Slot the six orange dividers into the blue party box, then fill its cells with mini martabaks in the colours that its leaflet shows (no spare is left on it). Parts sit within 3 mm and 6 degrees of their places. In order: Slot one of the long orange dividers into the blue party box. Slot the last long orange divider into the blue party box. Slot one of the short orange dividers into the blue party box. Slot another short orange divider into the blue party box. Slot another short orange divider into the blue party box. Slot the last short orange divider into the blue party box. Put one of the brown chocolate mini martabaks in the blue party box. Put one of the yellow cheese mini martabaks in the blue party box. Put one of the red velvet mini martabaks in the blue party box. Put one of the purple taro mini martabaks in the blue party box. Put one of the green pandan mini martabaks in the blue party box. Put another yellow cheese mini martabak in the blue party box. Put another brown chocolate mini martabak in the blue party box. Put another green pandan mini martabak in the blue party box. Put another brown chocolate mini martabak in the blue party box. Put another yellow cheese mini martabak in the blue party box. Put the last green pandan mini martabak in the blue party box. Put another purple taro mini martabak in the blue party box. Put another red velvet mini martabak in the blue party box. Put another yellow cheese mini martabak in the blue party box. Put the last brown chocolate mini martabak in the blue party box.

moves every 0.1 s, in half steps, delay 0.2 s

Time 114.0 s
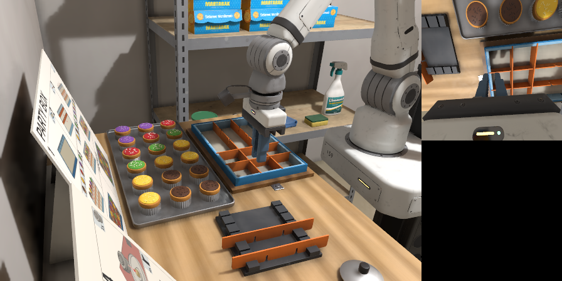C528 R534604418500600500467500594013e594484454

R506506369498504501500
R507510375
R506516386500502500500
R503518414
R501518442
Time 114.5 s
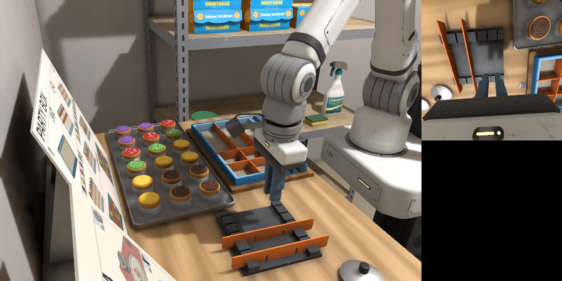C528 R536606385500600501469499595013e589491437

R502510472497500499500
R500504491
hold
hold
R490514498
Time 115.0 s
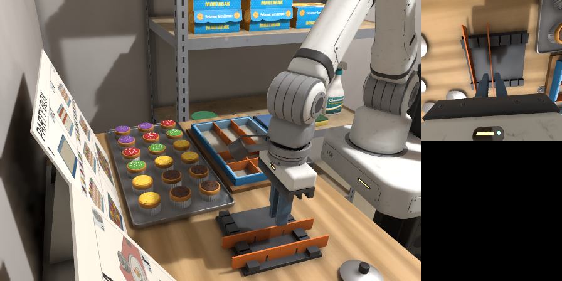C528 R536608377500600500470500595013e587494432

R482530495
R481540493
R489538496500500500487
R497524499
hold
